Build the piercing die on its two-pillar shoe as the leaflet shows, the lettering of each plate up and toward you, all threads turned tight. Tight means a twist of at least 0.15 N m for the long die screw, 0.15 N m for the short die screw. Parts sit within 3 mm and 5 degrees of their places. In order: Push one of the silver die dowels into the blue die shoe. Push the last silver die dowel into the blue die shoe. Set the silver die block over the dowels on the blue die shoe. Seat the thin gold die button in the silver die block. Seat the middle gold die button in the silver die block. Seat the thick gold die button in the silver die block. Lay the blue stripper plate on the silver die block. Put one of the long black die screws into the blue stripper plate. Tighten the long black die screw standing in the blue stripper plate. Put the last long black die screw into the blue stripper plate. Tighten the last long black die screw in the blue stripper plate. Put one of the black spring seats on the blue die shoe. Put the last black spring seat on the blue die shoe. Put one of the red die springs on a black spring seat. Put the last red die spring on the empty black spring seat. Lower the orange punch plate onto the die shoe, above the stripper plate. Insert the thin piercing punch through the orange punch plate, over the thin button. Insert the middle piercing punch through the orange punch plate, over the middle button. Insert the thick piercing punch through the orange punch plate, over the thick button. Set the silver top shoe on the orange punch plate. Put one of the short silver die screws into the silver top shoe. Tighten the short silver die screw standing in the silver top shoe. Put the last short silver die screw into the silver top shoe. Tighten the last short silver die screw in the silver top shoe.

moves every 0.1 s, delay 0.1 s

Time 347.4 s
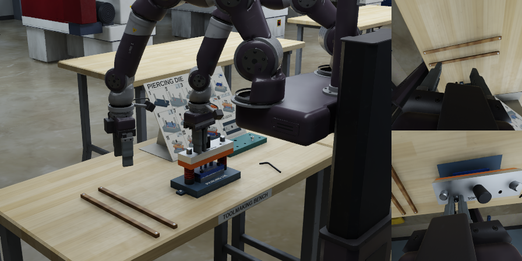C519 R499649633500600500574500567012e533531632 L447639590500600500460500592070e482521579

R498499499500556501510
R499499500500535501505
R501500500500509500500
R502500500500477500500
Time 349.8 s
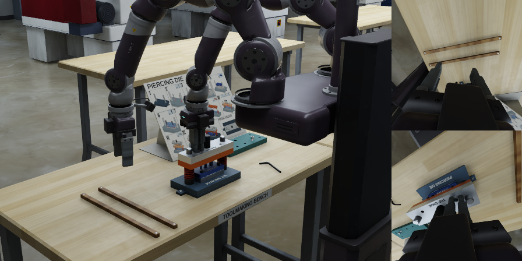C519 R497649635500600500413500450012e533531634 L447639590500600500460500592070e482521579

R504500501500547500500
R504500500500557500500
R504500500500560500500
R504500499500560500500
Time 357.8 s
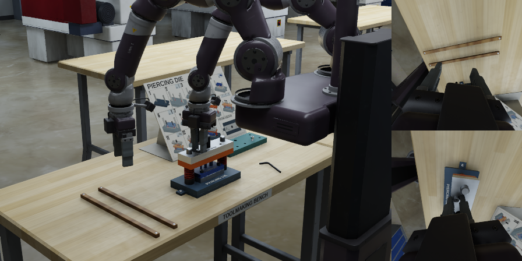C519 R499649635500600500406500535017e533531634 L447639590500600500460500592070e482521579

R498499500500440500500
R499499499500444500483
R500499499500464501500
hold
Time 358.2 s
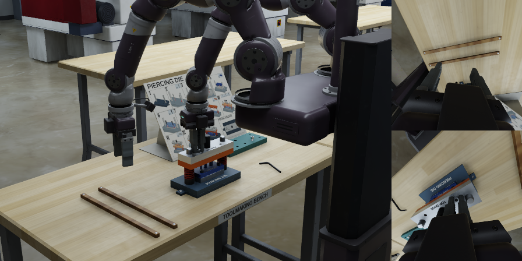C519 R498649635500600500411500454012e533532634 L447639590500600500460500592070e482521579

hold
R502499500500504500500
R503499501500525500500
R504499501500547500500
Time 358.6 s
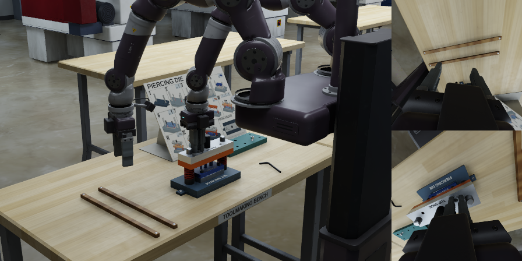C519 R498649635500600500410500456012e533532634 L447639590500600500460500592070e482521579

R505499500500558500500
R505499500500560500500
R505499499500560500500
R504499498500560500500
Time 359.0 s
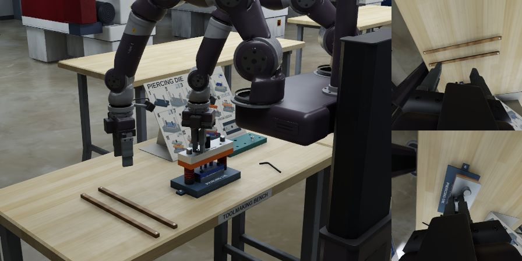C519 R499649635500600500408500538012e533531634 L447639590500600500460500592070e482521579

R504499498500560500500
R503499498500560500500
R503499497500560500500
R502499497500560500500
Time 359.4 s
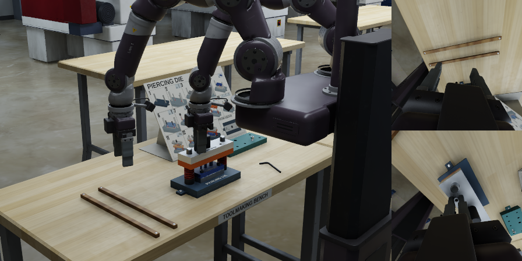C519 R500649634500600500472500596012e533531633 L447639590500600500460500592070e482521579

R501499497500560500500
R501499497500560500500
R500499498500560501500
R500499498500560501500
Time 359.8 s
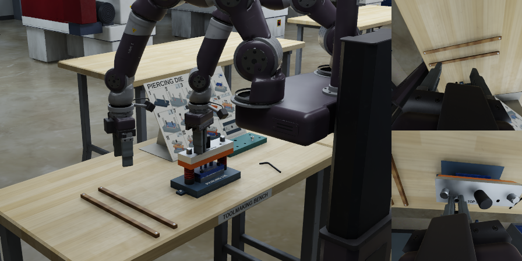C519 R499649633500600500557499582012e533531632 L447639590500600500460500592070e482521579

R499499498500560501500
R499499499500556501510
R500499500500535501505
hold
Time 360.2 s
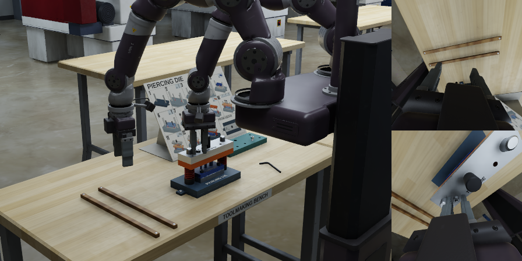C519 R499649632500600500599500513022e533531632 L447639590500600500460500592070e482521579

R501499500500502500500
hold
hold
hold
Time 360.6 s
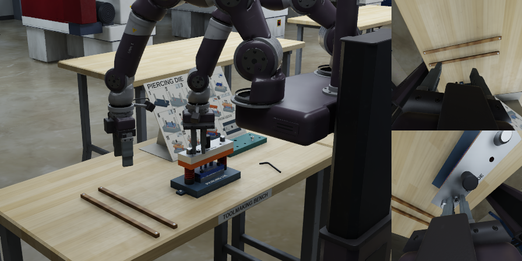C519 R498649632500600500600500508017e533532632 L447639590500600500460500592070e482521579

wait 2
R502499500500475500500
R503499501500450500500
R504499501499441500500
R504499502499440500500
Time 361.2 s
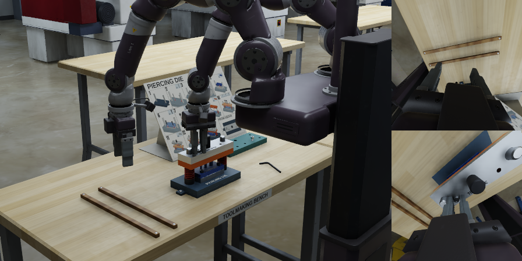C519 R499649632500600500590500543017e533531632 L447639590500600500460500592070e482521579

R503499503500440500500
R503499503500440500500
R502499503500440500500
R501499503500440500500
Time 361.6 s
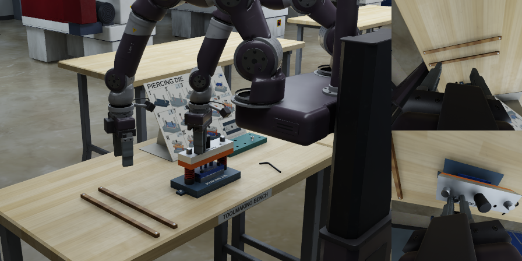C519 R500649633500600500523500597017e533531633 L447639590500600500460500592070e482521579

R501500503500440500500
R500500503500440500500
R499499502500440500500
R499499502500440500500
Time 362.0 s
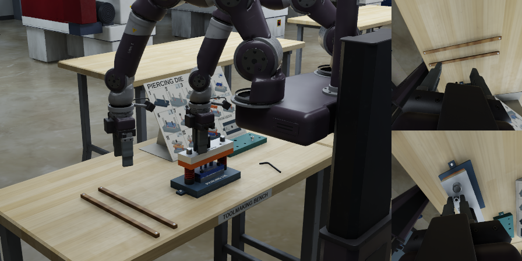C519 R499649635500600500439500579017e533531634 L447639590500600500460500592070e482521579

R499499501500440500500
R499499500500440500500
R499499500500440500500
R499499500500444501483
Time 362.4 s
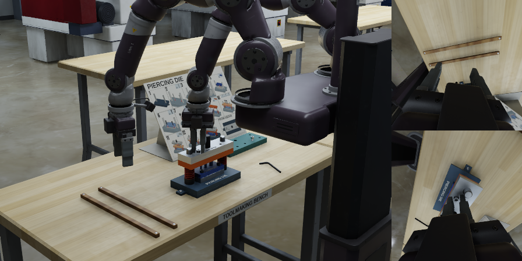C519 R498649635500600500400500502017e533532634 L447639590500600500460500592070e482521579

R500499499500465501500
R501499500500487500500
hold
R502499500500504500500
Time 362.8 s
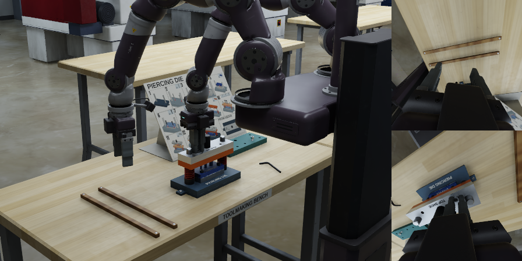C519 R498649635500600500414500450012e533532634 L447639590500600500460500592070e482521579

R503499500500525500500
R504499501500548500500
R505499500500558500500
R505499500500559500500
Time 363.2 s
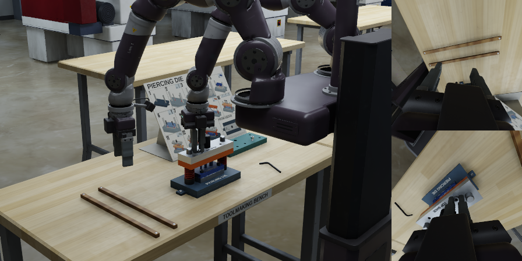C519 R498649635500600500401500484012e533532634 L447639590500600500460500592070e482521579

R504499499500560500500
R504499498500560500500
R503499498500560500500
R503499497500560500500
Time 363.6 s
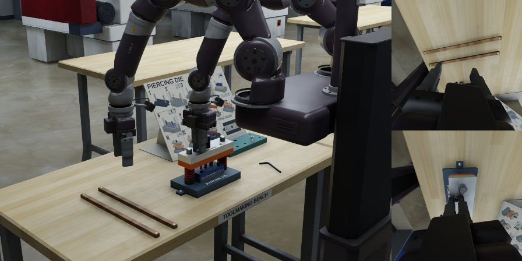C519 R499649635500600500425500566012e533531634 L447639590500600500460500592070e482521579

R502499497500560500500
R501499497500560500500
R501499497500560501500
R500499497500560501500
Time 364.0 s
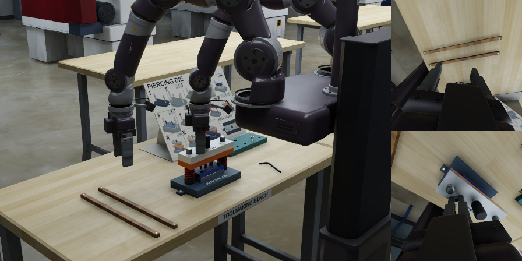C519 R500649634500600500505500600012e533531633 L447639590500600500460500592070e482521579

R500499498500560500500
R499499498500560500500
R499499499500560501500
R499499499500556501510
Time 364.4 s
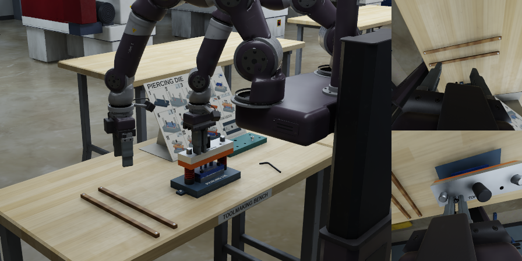C519 R499649632501600500581500558012e533531632 L447639590500600500460500592070e482521579

R500499500500535501505
R501499500500513500500
hold
R501500500500496500500
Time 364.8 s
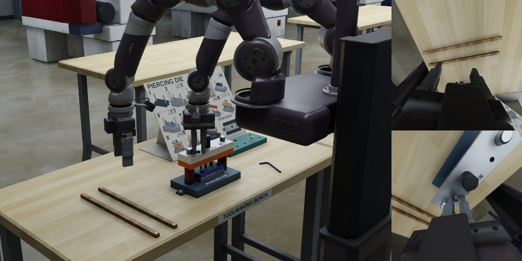C519 R499649632500600500600500508017e533532632 L447639590500600500460500592070e482521579

R502499500500477501500
R504499501500458501500
R505499501500449500500
R504499502500447500500
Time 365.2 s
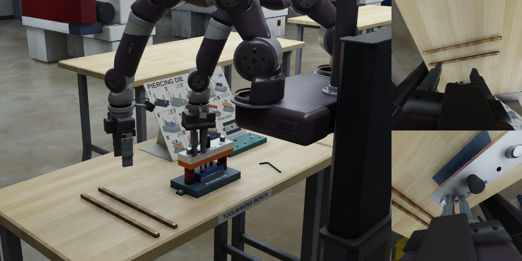C519 R499649632500600500592500539017e533531632 L447639590500600500460500592070e482521579

R503499502500446500500
R502500502500447500500
R502500503500447500500
R502499503500447500500
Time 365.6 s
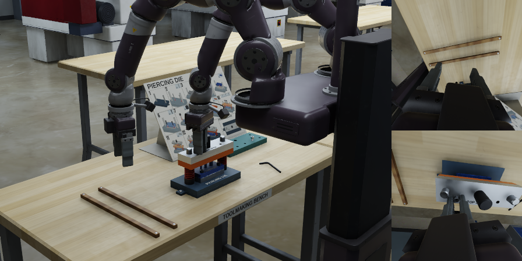C519 R500649633500600500537500593017e533531633 L447639590500600500460500592070e482521579

R502499503500447500500
R501499503500447500500
R500499502500446500500
R499499502500446500500
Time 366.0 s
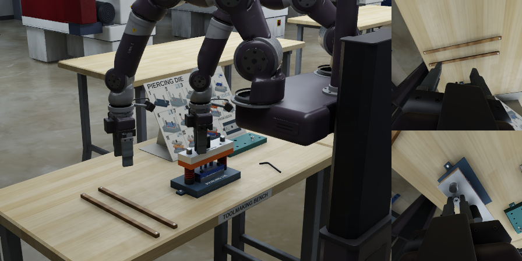C519 R500649634500600500460500591017e533531634 L447639590500600500460500592070e482521579

R499499502500447500500
R499499501500451500483
R500499500500469501500
R501499500500489501500
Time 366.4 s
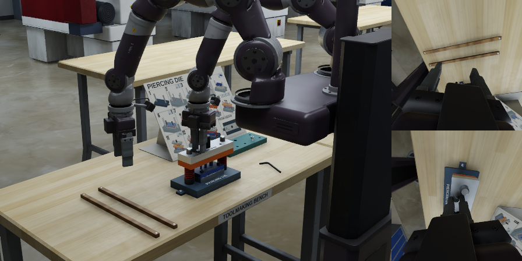C519 R499649635501600500407501537012e533532634 L447639590500600500460500592070e482521579

hold
R502499500501504500500
R503499500501522500500
R503499499500542500500
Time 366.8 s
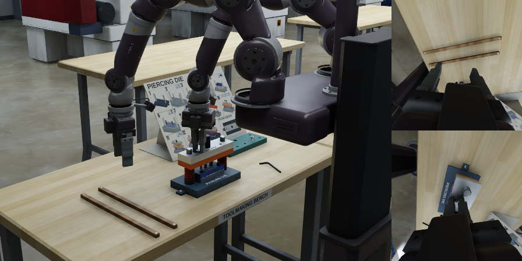C519 R499649635500600500404500529012e533532634 L447639590500600500460500592070e482521579

R504499498500551500500
R503499498500553500500
R503499498500553500500
R502499497500553501500
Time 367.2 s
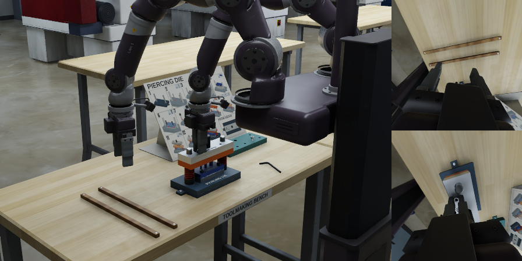C519 R500649635500600500445500584012e533531633 L447639590500600500460500592070e482521579

R502499497500553501500
R501499497500553500500
R501499498500553500500
R500499498500553501500
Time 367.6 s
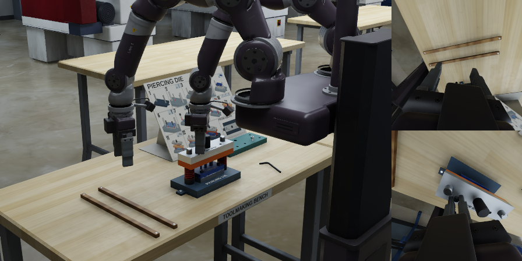C519 R500649633500600500521500598012e533531633 L447639590500600500460500592070e482521579

R500499498500553501500
R499499498500553501500
R499499499500554500500
R499499499500551500510
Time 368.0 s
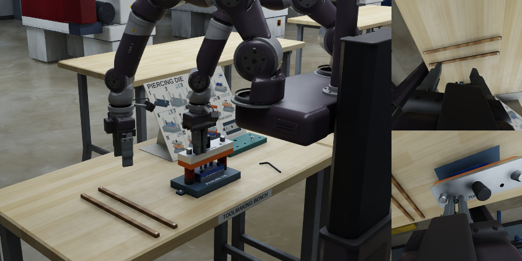C519 R499649633500600501584500554013e533532632 L447639590500600500460500592070e482521579

R500499499500532501504
hold
hold
hold
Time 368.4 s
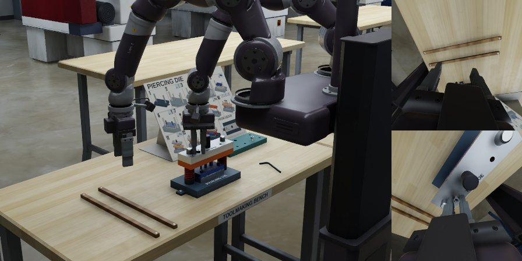C519 R498649632500600500600500508017e533532632 L447639590500600500460500592070e482521579

hold
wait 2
R503499501500476500500
R504499502500452500500
R504499502500442500500
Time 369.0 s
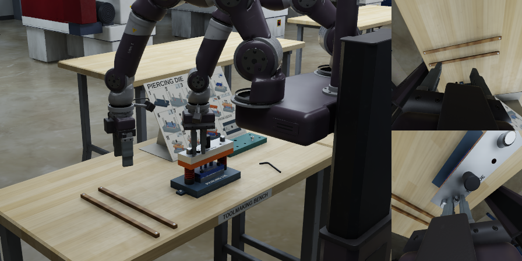C519 R499649632500600500598500522017e533532632 L447639590500600500460500592070e482521579

R504499502500441500500
R504499502500441500500
R503499502500442499500
R502500503500442499500
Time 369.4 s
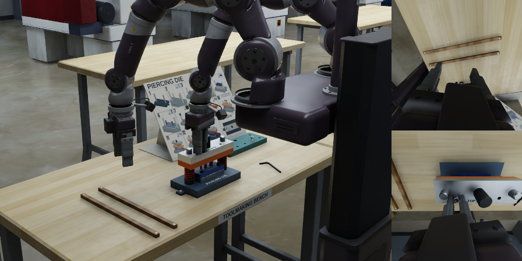C519 R500649633499600500546500589017e534531632 L447639590500600500460500592070e482521579

R501500503500445500483
R501499502500465500500
hold
R502499501500498500500
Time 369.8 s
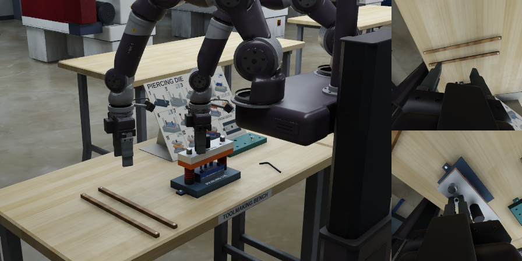C519 R500650634500600500475500597012e533531633 L447639590500600500460500592070e482521579

R502499500500504500500
R502499499500525500500
R502499498500547501500
R501499497500557501500
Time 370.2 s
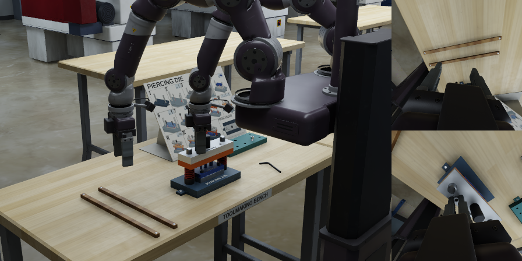C519 R500650634500600500488500599013e533531633 L447639590500600500460500592070e482521579

R500499497500559500500
R499499498500559500500
R499499499500559501500
R499499499500559501500
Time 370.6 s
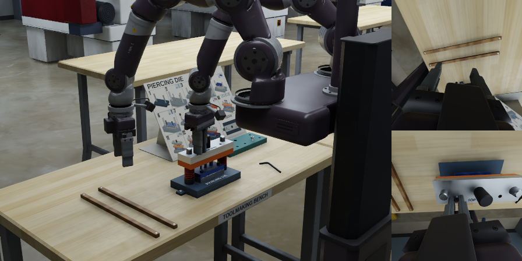C519 R499649633500600501567499574012e533532632 L447639590500600500460500592070e482521579

R500499499500556500510
R501499499500535500504
R501499500500513501500
hold
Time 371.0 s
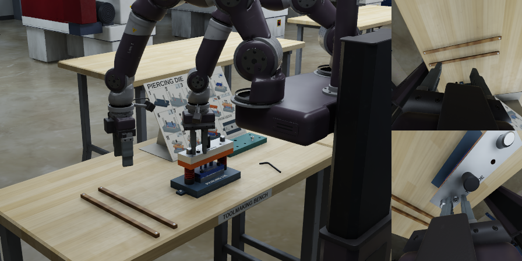C519 R499649632501600500599499510017e533532632 L447639590500600500460500592070e482521579

R501499500
hold
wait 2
R501491500
R502481501500499500500
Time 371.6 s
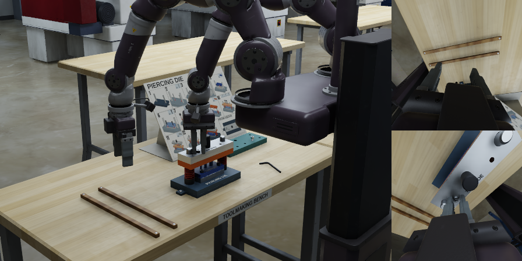C519 R499649632500600500600500509017e533532632 L447639590500600500460500592070e482521579

R505472505500497500500
R508467512500495500500
R514471525500492500500
R520479538500489499512
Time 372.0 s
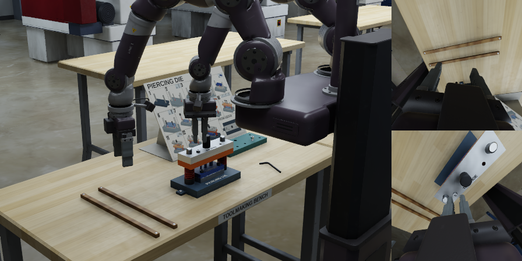C519 R500639635499600500599501513017e538523633 L447639590500600500460500592070e482521579

R524491545500487499500
R526501548500486500500
R526508548500484500500
R526511548500482499500
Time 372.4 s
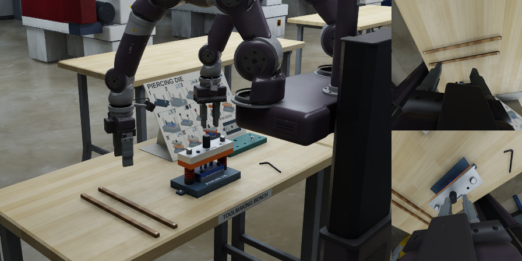C519 R509634653499600500595501531029e544517645 L447639590500600500460500592070e482521579

R526514547501481499500
R526515547501481500500
R526516547501481500500
R526516547501480500500
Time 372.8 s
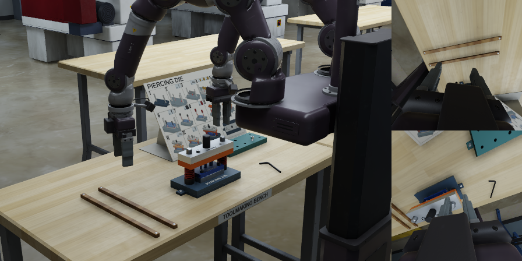C519 R519640673500600499583501555029e547520659 L447639590500600500460500592070e482521579

R526516547501480500500
R526516548501480500500
R526516547501481500500
R526516547501482500500
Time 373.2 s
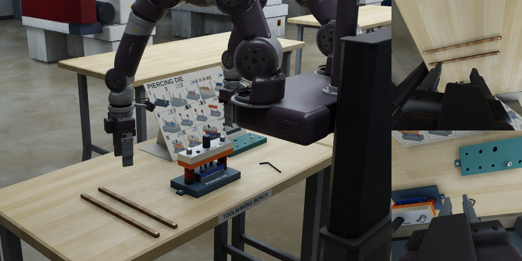C519 R530647693500600499564501577029e553527673 L447639590500600500460500592070e482521579

R525516547501483500500
R525517547501484500500
R526517546501485500500
R525519545501487499500
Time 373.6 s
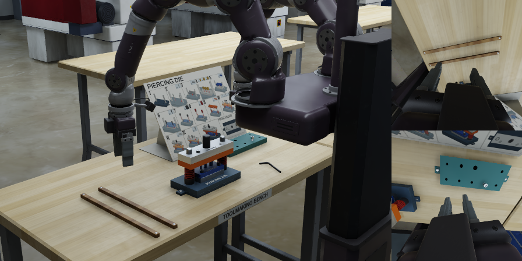C519 R540654713499600499542501591029e561535686 L447638590500600500460500592070e482521579

R522523539501489499500
R517526531501492500500
R510522518501495500500
R505516506
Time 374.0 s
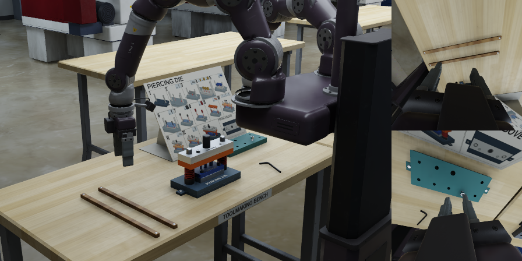C519 R549663730500600499527501596029e567548696 L447638590500600500460500592070e482521579

R502509501
R501505499
hold
R501501500
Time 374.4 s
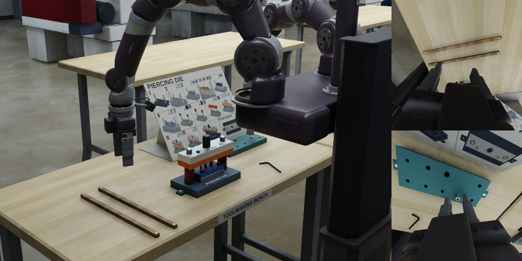C519 R550668731500600499525501597029e568553697 L447638590500600500460500592070e482521579

R501500500
hold
hold
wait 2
R500499498
